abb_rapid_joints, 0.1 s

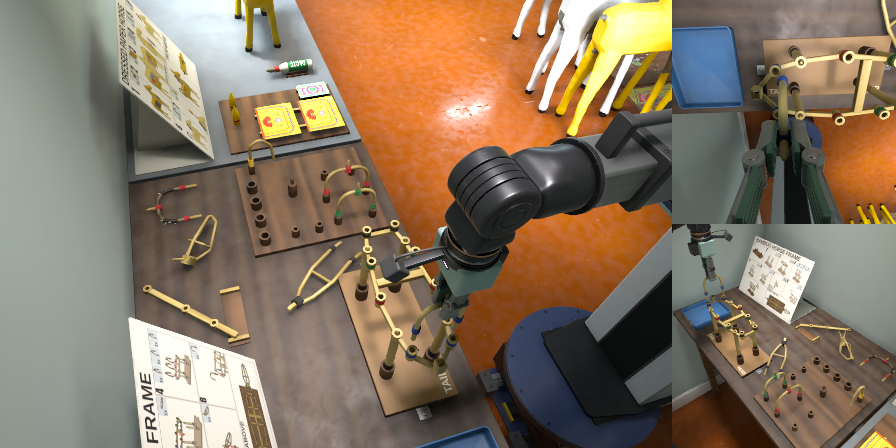R joints -4 97 62 62 0 -97 4, 628 43 288, 0 -1 -100, 0 -100 1, 12. Torso joints 694. Base. Camera 884 317 884, -20 -59 -79, -96 29 3
MoveAbsJ [-4.4,97.2,62.0,62.0,-0.4,-97.1,4.1], vmax, fine, tool0;
g_MoveTo 12.2;
Set_torso [693.8];
Set_base [0.0,0.0,0.0];

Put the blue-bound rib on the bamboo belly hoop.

MoveAbsJ [-5.3,96.9,62.1,62.1,-0.1,-96.7,5.1], vmax, fine, tool0;
g_MoveTo 0.1;
